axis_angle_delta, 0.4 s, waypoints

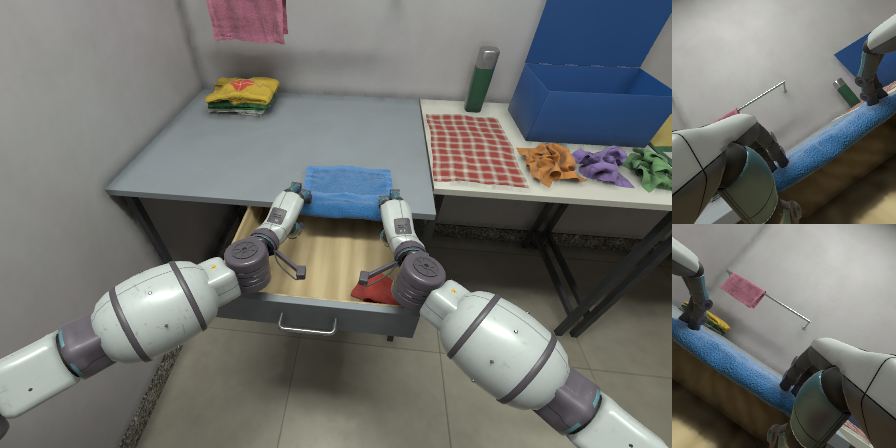R 841 -45 776, 72 9 -69, 68 10 73, 48, tips 21 24 153, 30 92 155, 6 93 155. L 840 174 776, 72 -10 -69, -68 11 -73, 49, tips 22 -24 153, 30 -93 155, 6 -93 155. Base. Head 7 45. Camera 228 10 1355, 71 9 -70, 12 -99 0

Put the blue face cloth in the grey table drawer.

right position: 0.4 0.0 0.0; rotation: 0.10 -1.00 -0.01 3.3; gripper: 3.5; thumb: 0.0 0.6 0.0; index: 0.0 -0.8 0.0; middle: 0.0 -0.8 0.0
left position: 0.5 -0.1 0.1; rotation: -0.16 -0.99 0.01 3.4; gripper: 3.7; thumb: 0.0 -0.5 0.0; index: 0.0 0.9 0.0; middle: 0.0 0.8 0.0
base: 0.0 0.0 0.0
